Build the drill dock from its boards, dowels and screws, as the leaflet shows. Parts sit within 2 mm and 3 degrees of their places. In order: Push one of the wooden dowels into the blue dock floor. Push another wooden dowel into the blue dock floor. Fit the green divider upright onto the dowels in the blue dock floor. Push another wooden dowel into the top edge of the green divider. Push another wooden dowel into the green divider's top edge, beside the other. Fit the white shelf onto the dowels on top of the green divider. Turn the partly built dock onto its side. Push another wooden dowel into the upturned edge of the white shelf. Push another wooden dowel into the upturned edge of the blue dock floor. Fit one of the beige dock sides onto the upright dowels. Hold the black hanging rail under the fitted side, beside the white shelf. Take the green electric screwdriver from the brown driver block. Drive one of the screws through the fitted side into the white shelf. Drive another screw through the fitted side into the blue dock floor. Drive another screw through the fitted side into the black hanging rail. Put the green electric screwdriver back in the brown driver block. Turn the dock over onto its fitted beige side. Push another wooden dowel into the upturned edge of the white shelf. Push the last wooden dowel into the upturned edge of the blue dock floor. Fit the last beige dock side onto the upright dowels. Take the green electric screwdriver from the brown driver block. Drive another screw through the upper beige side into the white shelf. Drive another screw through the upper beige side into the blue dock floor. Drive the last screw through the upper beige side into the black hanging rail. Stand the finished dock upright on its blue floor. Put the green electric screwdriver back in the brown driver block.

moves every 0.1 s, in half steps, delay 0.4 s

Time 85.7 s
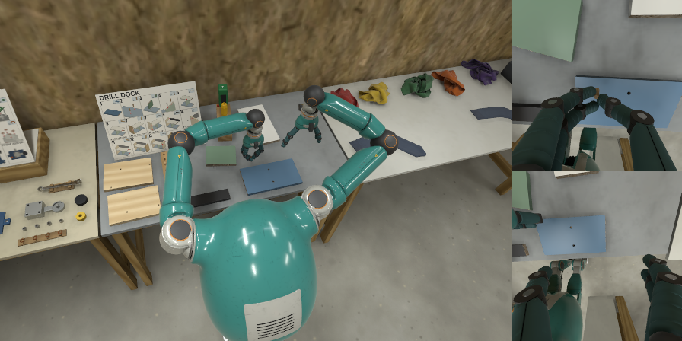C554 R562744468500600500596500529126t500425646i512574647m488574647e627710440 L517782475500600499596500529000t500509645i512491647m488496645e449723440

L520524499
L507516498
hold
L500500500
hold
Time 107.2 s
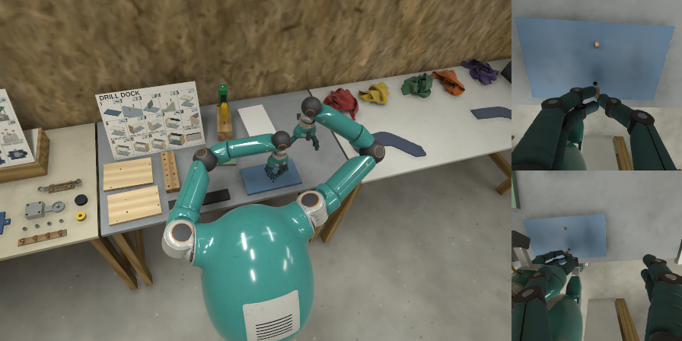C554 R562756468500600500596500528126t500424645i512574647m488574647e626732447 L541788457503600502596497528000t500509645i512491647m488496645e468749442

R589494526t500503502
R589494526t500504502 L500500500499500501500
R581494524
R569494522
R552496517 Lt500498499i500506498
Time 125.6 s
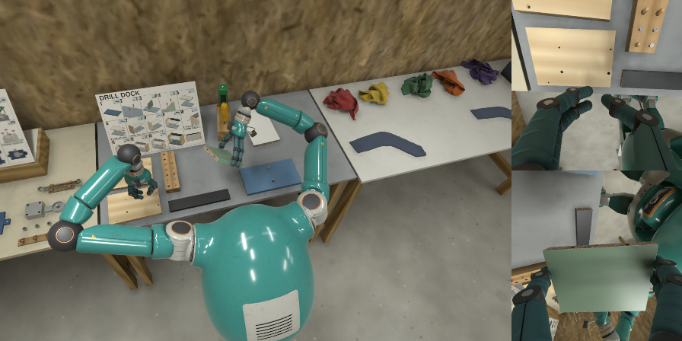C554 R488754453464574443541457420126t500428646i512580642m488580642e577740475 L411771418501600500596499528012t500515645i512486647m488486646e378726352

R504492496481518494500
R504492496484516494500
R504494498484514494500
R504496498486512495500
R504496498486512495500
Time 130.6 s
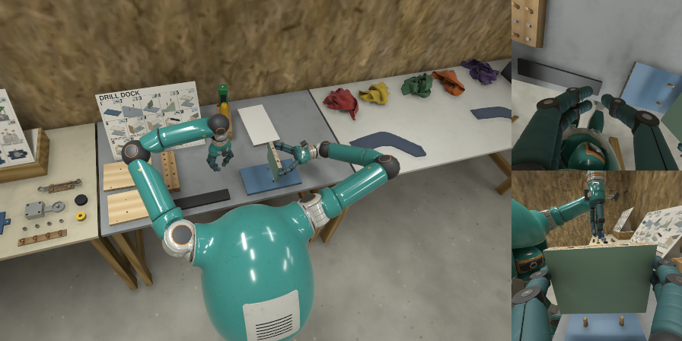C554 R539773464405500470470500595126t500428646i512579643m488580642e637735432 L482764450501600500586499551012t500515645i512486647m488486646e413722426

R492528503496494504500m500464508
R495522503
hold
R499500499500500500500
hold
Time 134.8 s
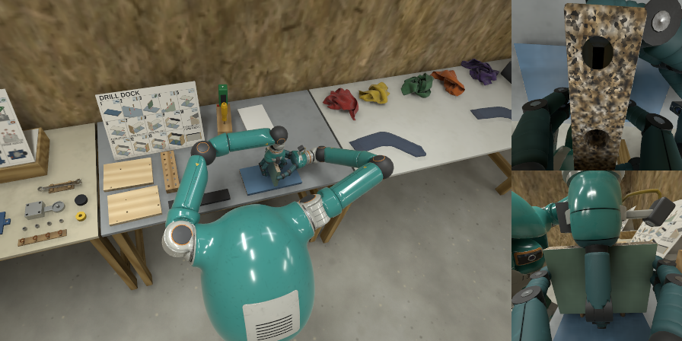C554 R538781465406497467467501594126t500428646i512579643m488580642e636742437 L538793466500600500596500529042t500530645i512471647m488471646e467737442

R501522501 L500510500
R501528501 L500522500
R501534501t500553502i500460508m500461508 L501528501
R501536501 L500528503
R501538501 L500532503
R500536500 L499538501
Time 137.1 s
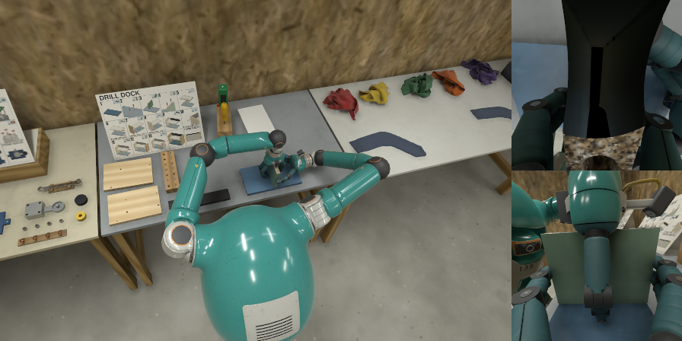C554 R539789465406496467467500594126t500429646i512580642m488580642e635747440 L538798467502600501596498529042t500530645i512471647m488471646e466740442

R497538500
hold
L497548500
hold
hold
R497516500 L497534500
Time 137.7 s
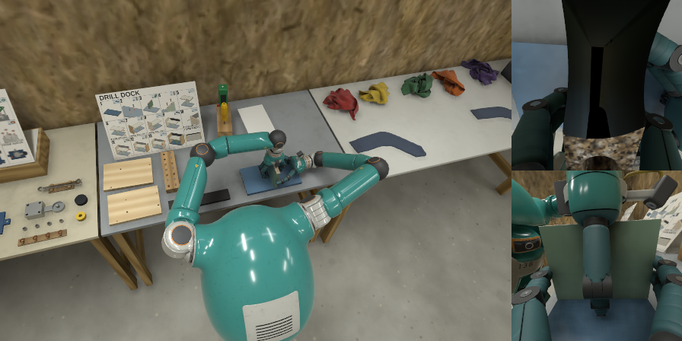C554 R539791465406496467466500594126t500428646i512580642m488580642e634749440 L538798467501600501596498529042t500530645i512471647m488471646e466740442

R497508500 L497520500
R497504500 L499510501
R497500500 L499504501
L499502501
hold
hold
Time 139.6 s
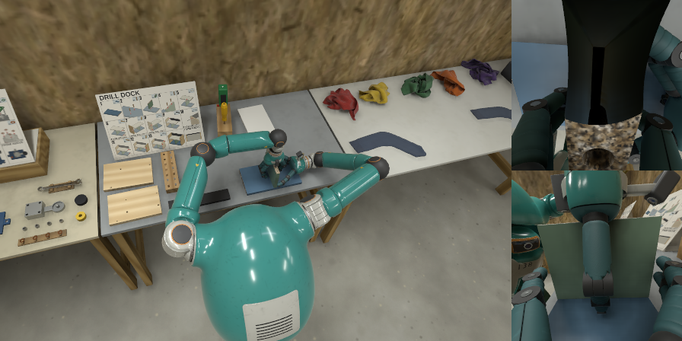C554 R538791465406497467467501595126t500417641i512589637m488589636e635748440 L537797467500600500596500529042t500530645i512471647m488471646e467739442

Rm500498502
hold
hold
L503498494
L505494488
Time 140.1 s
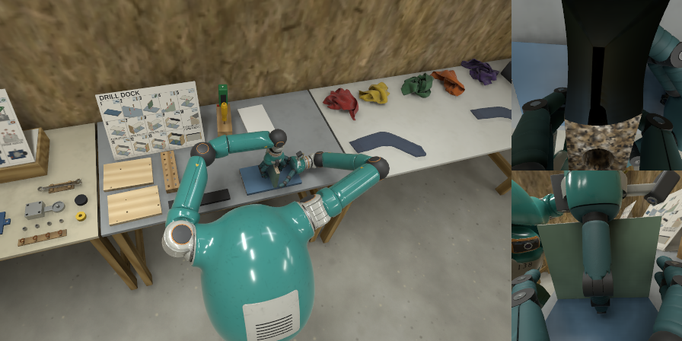C554 R538791465405497467467501595126t500412637i512587638m488588638e635748440 L537797467500600500596500529042t500530645i512471647m488471646e467740442

L507496477e501490499
L510498468e501490499
L510504468e499496499
L508510473
L506518484
L503524494
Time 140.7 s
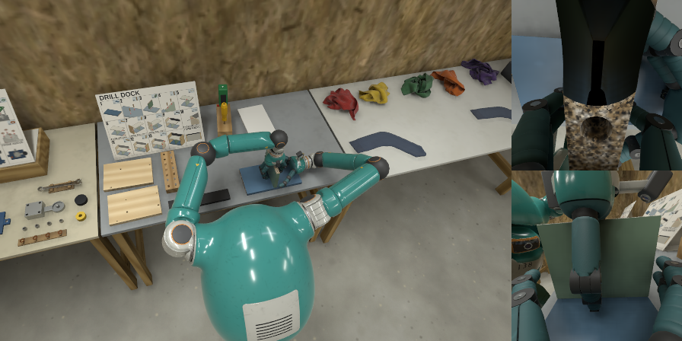C554 R538792465405497467467501595126t500412637i512587638m488587639e635748440 L538797464500600500596500529042t500530645i512471647m488471646e467738442

L500528497
L500532497
hold
hold
hold
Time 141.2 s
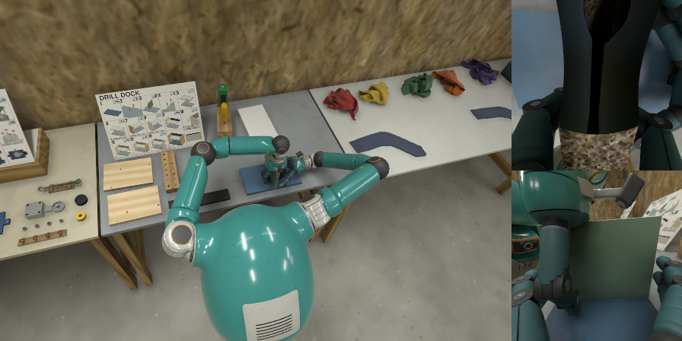C554 R538791465405497467467501595126t500412637i512587638m488587639e634748440 L540798459501600500596499530042t500530645i512471647m488471646e467738442

L498538496
L498544496
L497546497
L497548497
L497550497
hold
L500502503500500500500
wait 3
L500506500
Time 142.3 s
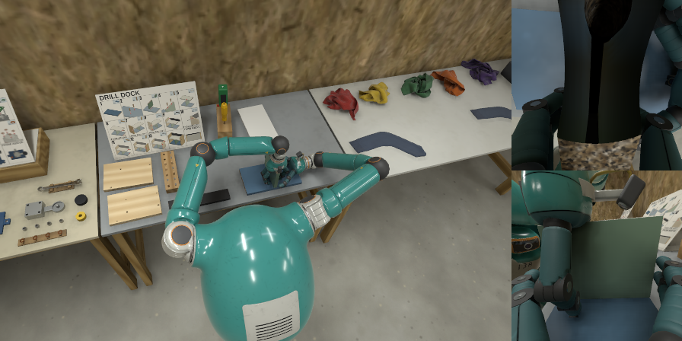C554 R538791465405497467467501595126t500412637i512587638m488587639e634748440 L540798459501600501595498530042t500530645i512471647m488471646e467739442

hold
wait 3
L499500504
L495496512
L491498525
L489500533499500501500
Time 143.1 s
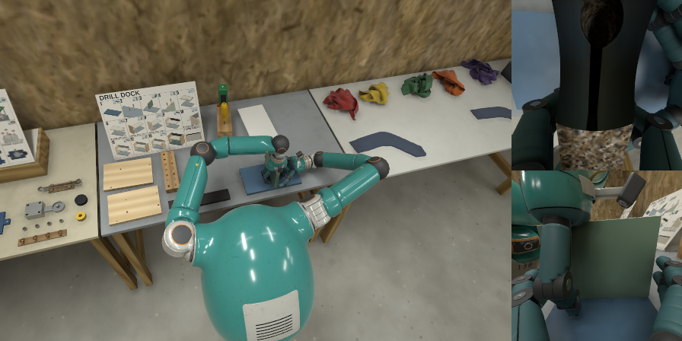C554 R538791465405497467467501595126t500412637i512587638m488587639e635748440 L540798459502600500595498530042t500530645i512471647m488471646e467738442

L488500535
L488500535
L489500536
L489502536501502501500
L489506533
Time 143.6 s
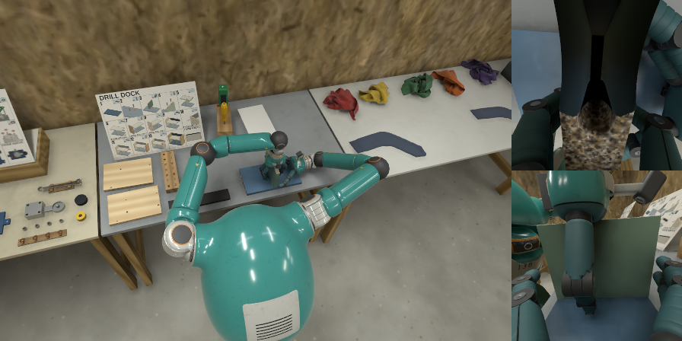C554 R538791465405497467467501595126t500412637i512587638m488587639e635748440 L539797464501600500595499530042t500530645i512471647m488471646e467739442

L492510527
L494518516
L496528507
L496532504
L497536503
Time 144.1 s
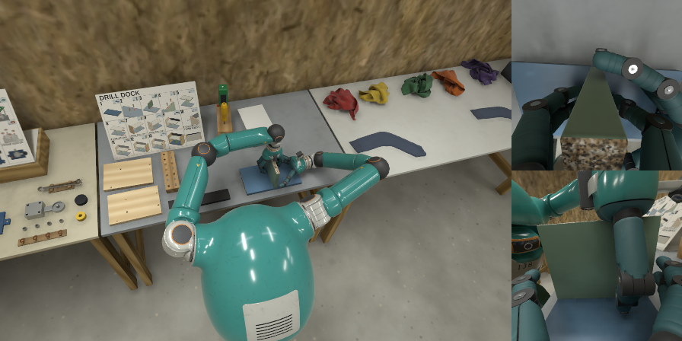C554 R538791465405497467467501595126t500412637i512587638m488587639e635748440 L536797474500600500596500529042t500530645i512471647m488471646e468739442

hold
L496536502
hold
hold
L496542502
L496548502
L496548502
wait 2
L496528502
L496510502
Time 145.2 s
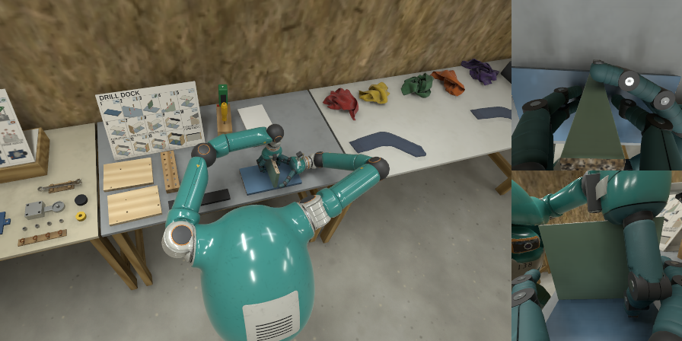C554 R538791465405497467467501595126t500412637i512587638m488587639e634748440 L536798475501600502596498529042t500530645i512471647m488471646e468740442

L496508502
L497508503
hold
hold
R528502511 L497482503t500496500i500505500m500504500
R552502520 L497452503497498500500t500488500i500512500m500512500
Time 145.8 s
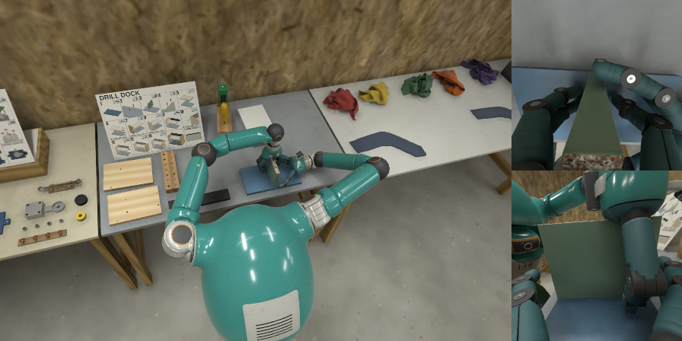C554 R538791465405497467467501595126t500412637i512587638m488587639e635748440 L535798475500600501596499528042t500530645i512471647m488471646e468740442

R556496518507498501500 L500416500t500488500i500512500
R546490512514494505500 L500396500i500508500m500508500
R529484507520492507500 L493396507t500489496i500510497m500509497
R514480502525490509500 L487410518t500497500i500504500m500503500
R508474500530488511500 L465424539t500490496i500509497m500508497
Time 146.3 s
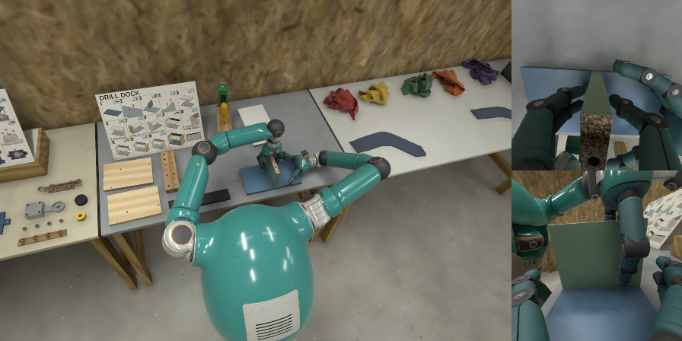C554 R545791468406497467467501595126t500412637i512587638m488587639e635747439 L535791475500600500596500529028t500523646i512478647m488478647e468737441

R508468500536484514500 L442436556t500478489i500518492m500517493
R507464498540482515500 L424448558t500469481i500525487m500525488
R506462500543482515500 L412458553t500509504i500493503m500495503
R506464500542482516500 L400474542m500490505
R503464500543482517500 L393488530t500515507
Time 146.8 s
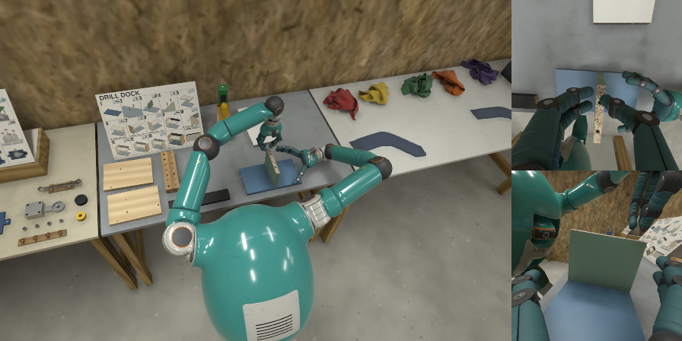C554 R552786468409499459460476588126t500412637i512587638m488587639e635745438 L529765481500600500596500529005t500511643i512489645m488488645e471724438

R500464503543480517500 L388502518
R500464503542480519500 L387512506
R499466504542480519500 L388522496e390506490
R497466506542480519500 L390526488e391498478
R496466504539478519500 L393530479
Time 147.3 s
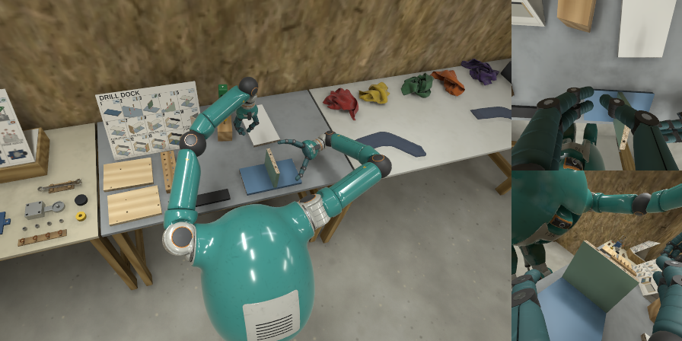C554 R554776468417506444454437562126t500412637i512587638m488587639e635743439 L503757493500600500596500529010t500514645i512487646m488487646e459721438

R495466506539478519500 L394536475
R493468507539478519500 L396538469
R491470508539476519500e480502525 L397538465
R491468508539476519500e479496524 L400538462
R489468509538476521500 L404540457
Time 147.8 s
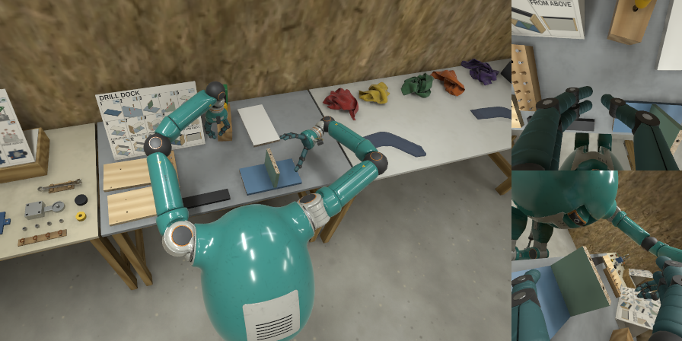C554 R554767469427516433459412523126t500412637i512587638m488587639e632744443 L473764490500600500596500529012t500515645i512486646m488486646e429722435

R489472509538474521500 L404542451
R488472511538474521500 L405536450
R488472511536474519500 L408538447e434512427
R487472512536472519500 L412538445e440508423
R485472511535472521500 L431534454
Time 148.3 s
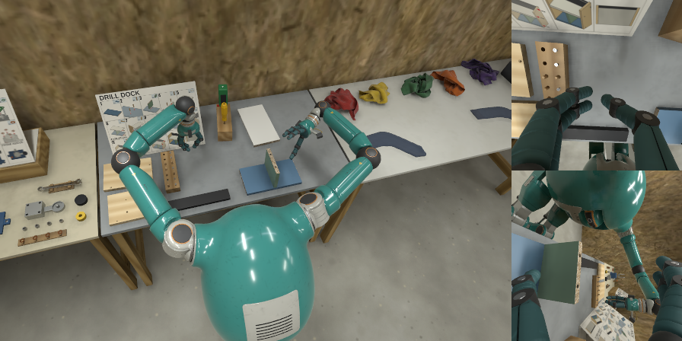C554 R551758471439530427476405480126t500412637i512587638m488587639e627744449 L445775480500600501596500529012t500515645i512486646m488486646e404729422

R485474511535472521500 L454534467
R487474512536470519500 L475534483
R485476514535470518500e466468520 L488532492e494508492
R484476512535468518500e472436507 L496520496e497504497
R485476511535468518500e476422500 L499506499
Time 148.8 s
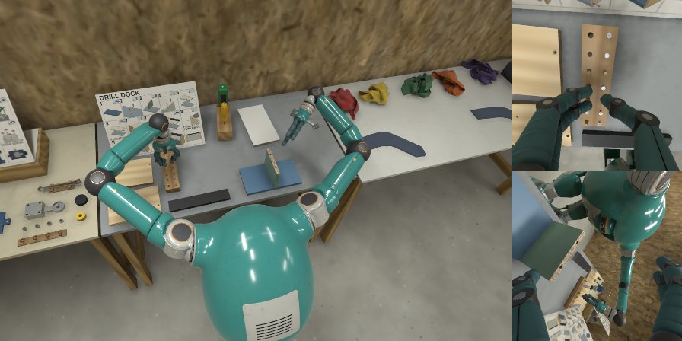C554 R548751474451546426504416446126t500412637i512587638m488587639e618745457 L423785466500600501596500529012t500515645i512486646m488486646e386732403

R488478511533468517500e474428499
R488480511532466515500e473432494
R488480511532466515500e474438493
R489480509532468515500e477446493
R492484506526470513500e481460494
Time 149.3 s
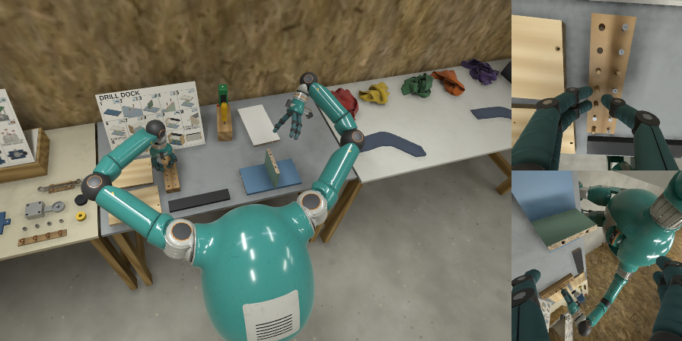C554 R544745478463562431536441428126t500412637i512587638m488587639e610733461 L420790465500600500596500529012t500515645i512486646m488486646e384734399

R493486505522474509500e483470495
R495488506520478507500e488476495
R495490503517480508500e491482495
R496492502514482505500e491482495
R499492501513484504500
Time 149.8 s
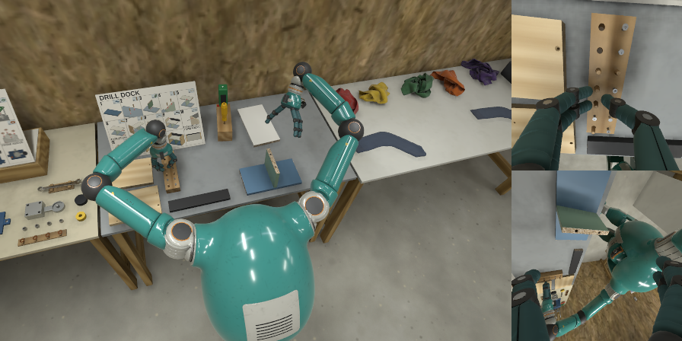C554 R542740480474576440564468431126t500412637i512587638m488587639e603718460 L420790465500600500596500529012t500515645i512486646m488486646e384734399

R499492501513484506500
R499494501512484505500
R500494500513484504500e497488495
R500494500513484504500
R501492499511484502500
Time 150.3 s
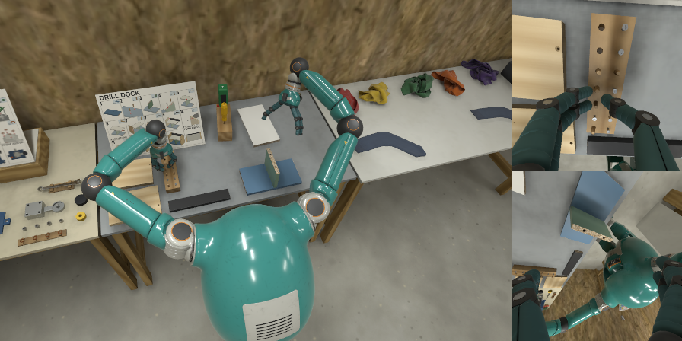C554 R541737481479583448577481439126t500412637i512587638m488587639e601713458 L420790465500600500596500529012t500515645i512486646m488486646e384734399

R501494499511486502500
R501494499510486504500
R501494499510484504500e501490493
R504494498511484502500
R504494496513484504500
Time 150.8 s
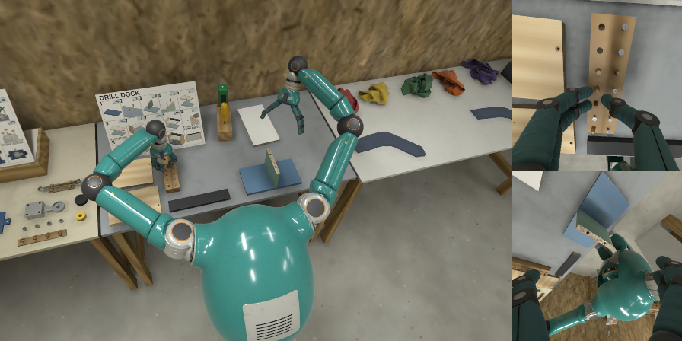C554 R541736481484588455586490451126t500412637i512587638m488587639e600711458 L420790465500600500596500529012t500515645i512486646m488486646e384734399

R507494495513482504500
R507492495514482502500
R508492494514480502500
R512492489514476502500e512490487
R522490485518470500500e521488479
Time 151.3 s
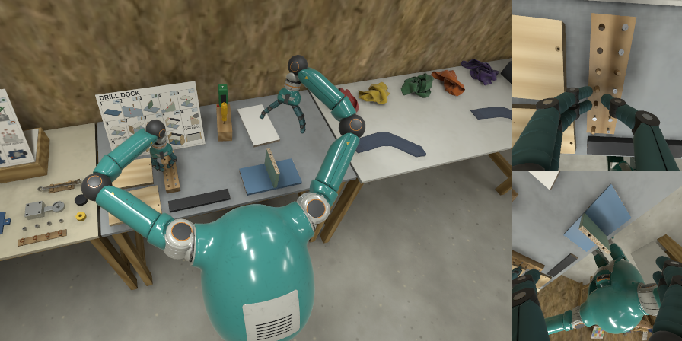C554 R542734481487592463593498463126t500412637i512587638m488587639e601709456 L420790465500600500596500529012t500515645i512486646m488486646e384734399

R530488479524466500500e531492474
R541488469527462500500e543494466
R550488465527460500500e553496456
R556488461523462499500e555498450
R542494468515474498500e539500462
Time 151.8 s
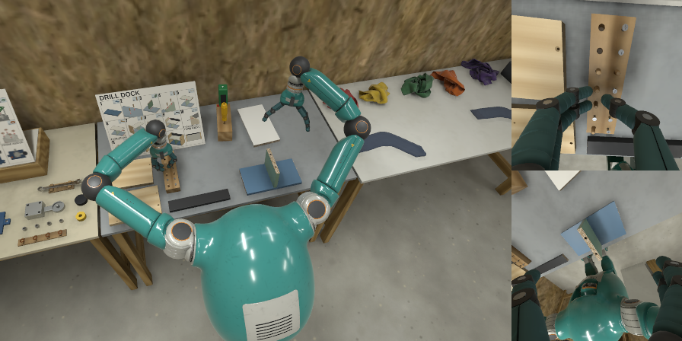C554 R546732478493597476599503487126t500412637i512587638m488587639e604707453 L420790465500600500596500529012t500515645i512486646m488486646e384734399

R519498485
hold
hold
hold
L500504500
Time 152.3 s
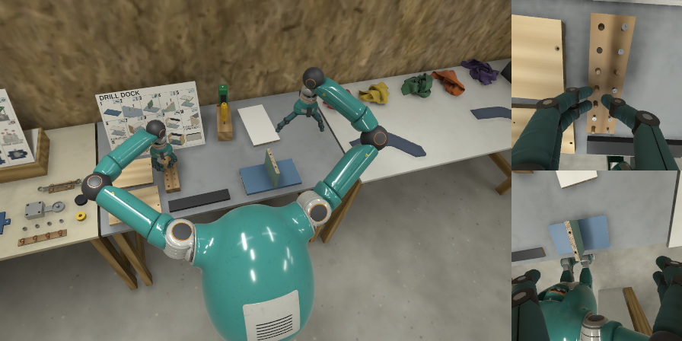C554 R558729470499600495598502518126t500412637i512587638m488587639e617706442 L420790465500600500596500529012t500515645i512486646m488486646e384734399

L500510500499502499500
L500518500
L500520500
L500516500
L500510500
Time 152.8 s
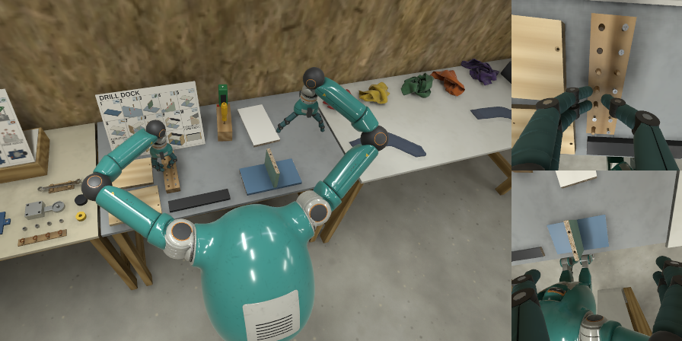C554 R558730470499600494598502518126t500412637i512587638m488587639e617706441 L420791465500600500596500529012t500515645i512486646m488486646e384734399

hold
hold
hold
Lt500496500i500505500m500505500
hold
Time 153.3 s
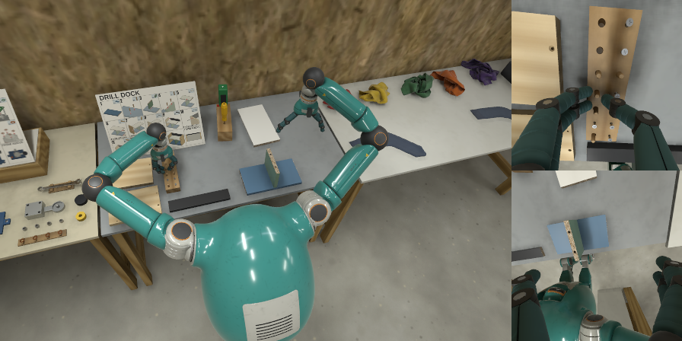C554 R558730470499600494598502517126t500412637i512587638m488587639e617706441 L420795465500600500596500528012t500515645i512486646m488486646e384736400

Lt500496500m500505500
Lt500496500i500505500m500505500
Lt500496500i500505500m500505500
Lt500499500i500501500m500501500
Lt500497498i500503498m500501498
Lm500501499
Lt500495498i500505498m500503499
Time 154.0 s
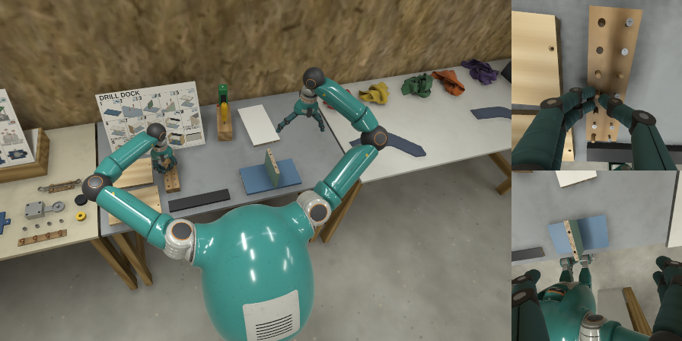C554 R558730470499600494598502517126t500412637i512587638m488587639e617706441 L420795465500600500596500528003t500511645i512491647m488492647e384736400

Lt500496499
hold
Li500506498
Lt500497499
hold
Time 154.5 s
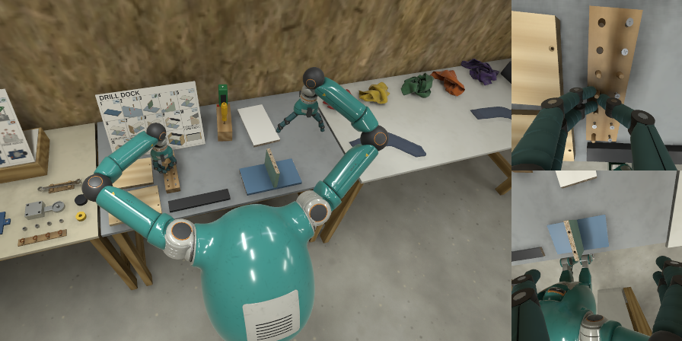C554 R558730470499600494598502517126t500412637i512587638m488587639e617706441 L420795465500600500596500528000t500509645i512491647m488495645e384736400

L500496500
L500490500
L500480500
L500472500
L504464501
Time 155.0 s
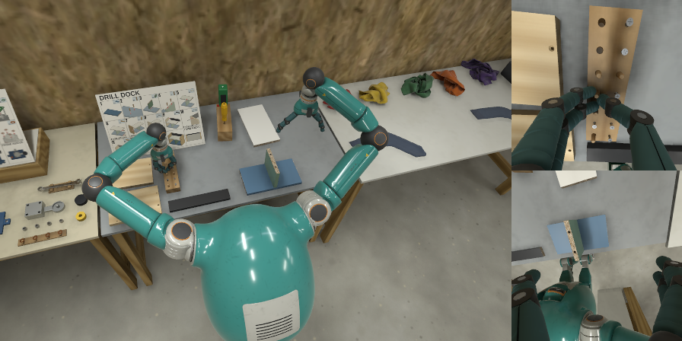C554 R558730470499600494598502517126t500412637i512587638m488587639e617706441 L420795465500600500596500528000t500509645i512491647m488496645e384736400

L514456502
L537458504
L567468506
L588476506
L598476507e541482553
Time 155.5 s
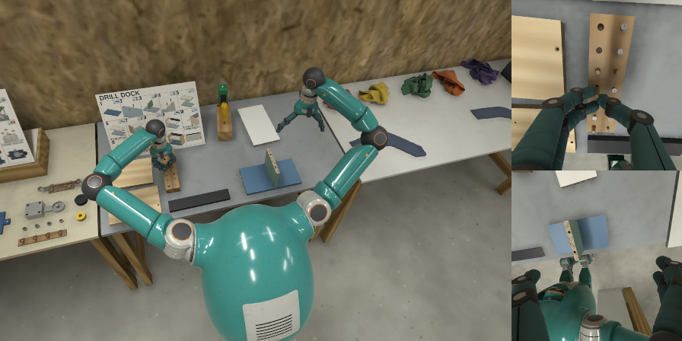C554 R558730470499600494598502517126t500412637i512587638m488587639e617706441 L421789465500600500596500528000t500509645i512491647m488497645e384734400

L598476507e545478551
L598476507
L598478507
L600476509
L600476509
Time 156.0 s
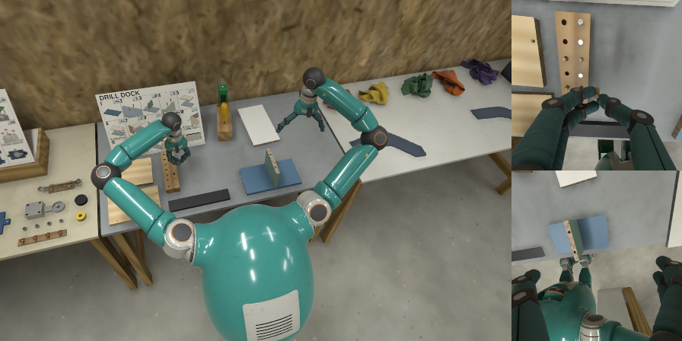C554 R558730470499600494598502517126t500412637i512587638m488587639e617706441 L439780466500600500596500528000t500509645i512491647m488497645e391730410

L600476509
L600476509
L600476509e581474538
L597478509
L598476507
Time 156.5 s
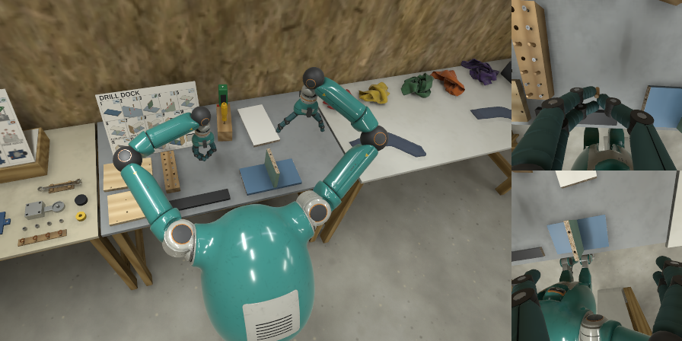C554 R558730470499600494598502517126t500412637i512587638m488587639e617707441 L467773468500600499596500528000t500509645i512491647m488497645e407726424

L598476507
L600476509
L600478509
L600476509
L598476507
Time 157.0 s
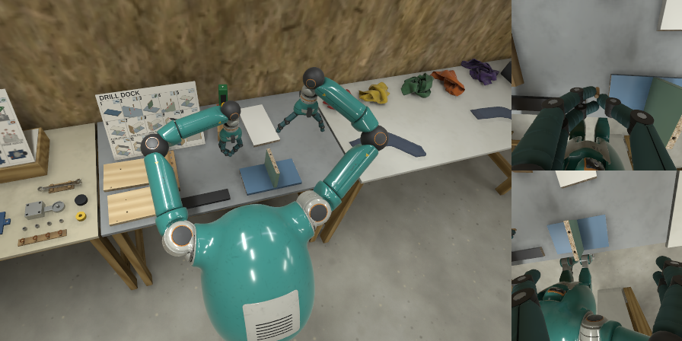C554 R558730470499600494598502517126t500412637i512587638m488587639e617706441 L494767470500600499596500528000t500509645i512491647m488497645e430721434

L597476509
L583486507
L555500504
L529506504
L513504501
